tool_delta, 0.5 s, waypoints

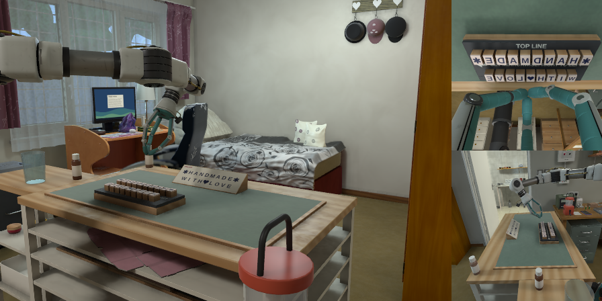R -271 225 1281, -33 83 -46, 47 -28 -84, 2, tips 0 -5 201, 7 5 200, -7 5 200. Base. Camera 398, 0 17 99, 100 0 0

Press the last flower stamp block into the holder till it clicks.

R557576553525546500499t500501500i500500500m501500500 B500500500
